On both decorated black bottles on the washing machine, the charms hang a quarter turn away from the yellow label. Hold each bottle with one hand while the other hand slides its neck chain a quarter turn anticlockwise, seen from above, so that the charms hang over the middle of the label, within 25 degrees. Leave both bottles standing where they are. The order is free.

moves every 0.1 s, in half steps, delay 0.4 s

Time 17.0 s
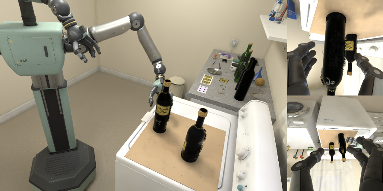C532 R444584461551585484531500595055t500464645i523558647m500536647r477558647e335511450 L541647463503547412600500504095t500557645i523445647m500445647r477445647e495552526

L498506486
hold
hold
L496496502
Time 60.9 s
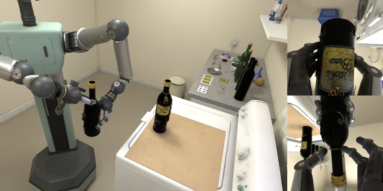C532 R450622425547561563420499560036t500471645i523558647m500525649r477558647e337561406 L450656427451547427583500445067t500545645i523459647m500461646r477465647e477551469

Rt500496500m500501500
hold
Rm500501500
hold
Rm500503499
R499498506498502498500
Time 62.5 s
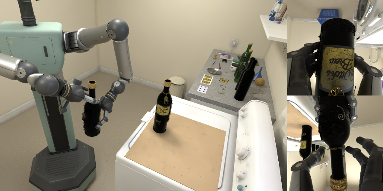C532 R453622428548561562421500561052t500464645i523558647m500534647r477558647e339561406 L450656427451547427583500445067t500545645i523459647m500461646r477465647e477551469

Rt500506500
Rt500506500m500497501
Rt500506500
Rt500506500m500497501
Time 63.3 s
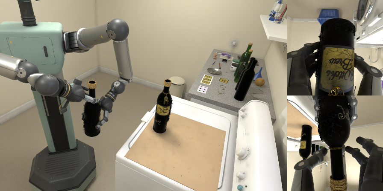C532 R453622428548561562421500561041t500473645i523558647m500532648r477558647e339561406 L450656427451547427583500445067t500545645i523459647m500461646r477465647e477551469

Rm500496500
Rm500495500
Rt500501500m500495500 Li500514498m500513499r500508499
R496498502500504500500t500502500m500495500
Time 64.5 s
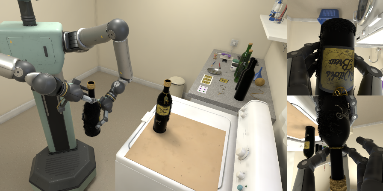C532 R452622427553562558426501567029t500479645i523558647m500525650r477558647e336560406 L450657427451547427583500445067t500545645i523459647m500461647r477465647e477551469

R492500497500508500500
hold
hold
hold
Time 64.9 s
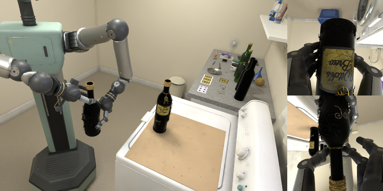C532 R451622426559561553433501574029t500479645i523558647m500525650r477558647e331560404 L450657427451548427583501445067t500545645i523459647m500461647r477465647e477551469

hold
hold
Rt500494500m500505500
hold
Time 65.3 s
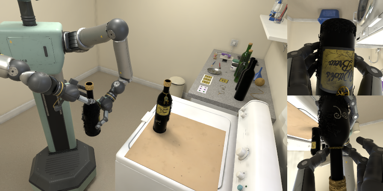C532 R451622426560561552434501575029t500479645i523558647m500525650r477558647e330560403 L450657427451548427583501444067t500545645i523459647m500461647r477465647e477551469

Rm500506501
Rt500494500m500506501
Rt500493500m500506500
Rt500493500m500503499
Rt500493500m500503499
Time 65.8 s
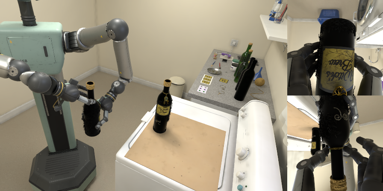C532 R451622426560561552434500575038t500475645i523558647m500530650r477558647e330560403 L450656427451548427583501444066t500545645i523459647m500461647r477465647e477551469

hold
Rm500503499
hold
Rm500502499
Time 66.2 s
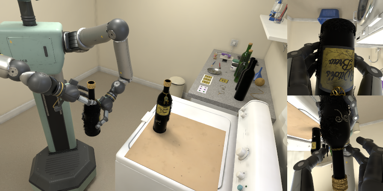C532 R451622426560561552434501575049t500469645i523558647m500535650r477558647e330560403 L450656427451547427583500445066t500545645i523459647m500461647r477465647e477551469

hold
R498498504m500501499
R497498508m500500499
R497498510m500499499
R497498508
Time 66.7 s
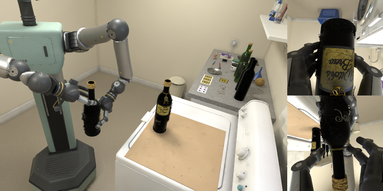C532 R451622426560561552434501575056t500464645i523558647m500538649r477558647e330560403 L450656427451547427583500445066t500545645i523459647m500461647r477465647e477551469

Rm500498499
hold
hold
Rt500507500m500496500
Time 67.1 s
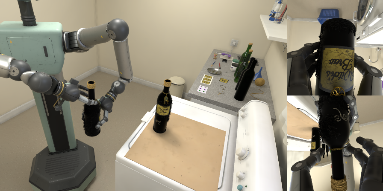C532 R451622427560561552434501575056t500464645i523558647m500538647r477558647e330560403 L450656427451547427583500445066t500545645i523459647m500461647r477465647e477551469

Rm500498501
Rm500498501
Rt500506500m500497501
Rt500506500
Rt500506500m500497501
Rm500497501
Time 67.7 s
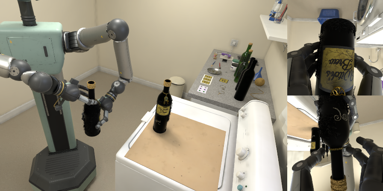C532 R451622427560561552434501575048t500469645i523558647m500534647r477558647e331560403 L450656427451547427583500445066t500545645i523459647m500461647r477465647e477551469

hold
Rm500497501
Rm500496500
Rm500496500
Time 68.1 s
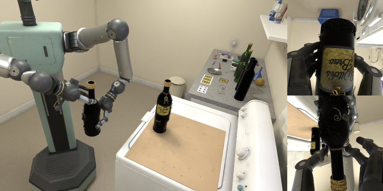C532 R451622427560561552434501575039t500475645i523558647m500531648r477558647e331560403 L450656427451547427583500445066t500545645i523459647m500461647r477465647e477551469

Rt500501500m500495500
R496498504500502500500t500502500m500497500
R496498504500510500500t500503499
R496498504500518500500t500504499
R496498504500524500500
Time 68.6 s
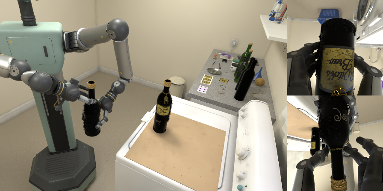C532 R451622427560561552434501575034t500476645i523558647m500528649r477558647e330560403 L450656427451547427583500445066t500545645i523459647m500461647r477465647e477551469

R495498506500528500500t500504499
R493498505500528500500
R493498505500522500500
R496498504500512500500
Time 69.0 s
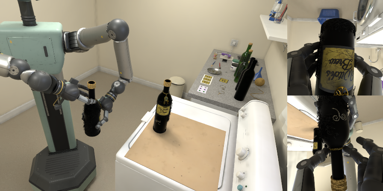C532 R451622427563561548440500580033t500477645i523558647m500527649r477558647e328559403 L450656427451547427583500445066t500545645i523459647m500461647r477465647e477551469

R498498502
hold
hold
Rt500497500m500503500
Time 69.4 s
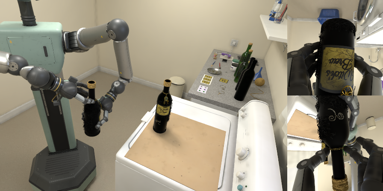C532 R451622428571561534457500590032t500478645i523558647m500528650r477558647e324559402 L450656427451547427583500444066t500545645i523459647m500461647r477465647e477551469

hold
Rt500497500m500504500
Rt500497500m500503500
Rt500496500
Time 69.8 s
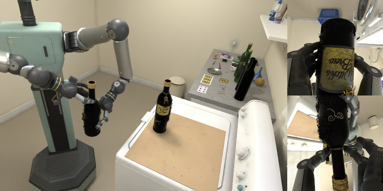C532 R451622427571562533458500591032t500478645i523558647m500528650r477558647e324559402 L450656427451547427583500445066t500545645i523459647m500461647r477465647e477551469

Rt500496500
Rt500496500m500501499
Rt500496500
Rt500496500m500501499
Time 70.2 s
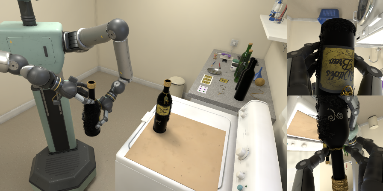C532 R451622427571562533457500591040t500475645i523558647m500532650r477558647e324559402 L450656427451547427583500445066t500545645i523459647m500461647r477465647e477551469

Rt500496500
Rt500496500m500501499
Rt500496500m500501499
R494496501t500496500m500503499 Lt500481498i500513498
R488490499m500502499 Lt500482498i500512498m500512498
R479484494m500502499 Lr500507498
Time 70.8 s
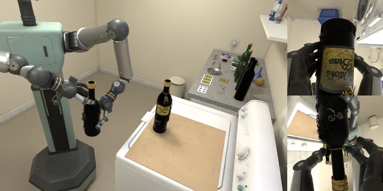C532 R451622427571562534457500590048t500468645i523558647m500533648r477558647e324559402 L450656427451547427583500445066t500545645i523459647m500461647r477465647e477551469

R465476488 Lt500483498m500511498
R456470483e458480499 L498496500t500483499r500507499
R446466480 L502496496500498498500i500511498
R438464477 L511496489500496498500
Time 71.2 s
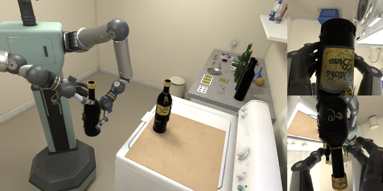C532 R449621427571562533457500591053t500464645i523558647m500535647r477558647e322558402 L450656427451547427583500445067t500545645i523459647m500461647r477465647e477551469

R434466477 L522496480502494500500e493500491
R434472477 L533496473502492500500e490502485
R438476477 L546496465502488498500e488502485
R444478480 L557496458502484498500e489502487
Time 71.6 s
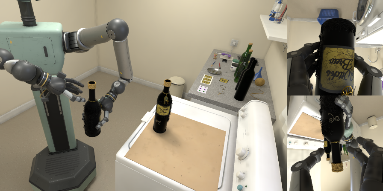C532 R440615423572561533458500591054t500464645i523558647m500536647r477558647e314554401 L451656426452548426584500445067t500545645i523459646m500461647r477465646e477551469

R455482485498500500500 L567496453502480496500e491504489
R469486491 L576494450500476496500e491504489
R482492496 L580494452502474498500e493504491
L583496457502472498500e493504491
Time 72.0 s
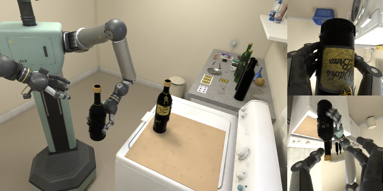C532 R425609417572561533458500591054t500464645i523558647m500536647r477558647e296551402 L462657417459549423588501453067t500545645i523459646m500461647r477465646e475551466

L583494461502470498500e493504491
R498498504 L584494465502466498500e493502491
L582494469502466496500e482506478
L579494474502466496500e466516458
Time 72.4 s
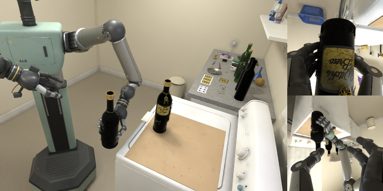C532 R421607415572561533458501591054t500464645i523558647m500536647r477558647e292551403 L478656408472550418595501468067t500545645i523459646m500461647r477465647e474552465

L575494480500468498500e459522451
L568494483500468498500e457522453
L564494489500470498500e458522457
L559492492500472498500e456522459
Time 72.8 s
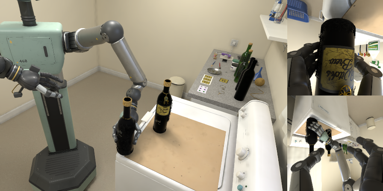C532 R421607415572562533458501591054t500464645i523558647m500536647r477558647e292551403 L497656399492552415600500491067t500546645i523459646m500461647r477465647e472552462

L555494496500472498500e456524461
L555494496500470498500e458522465
L557494498500470498500e457524467
L557492498500470498500e459524469
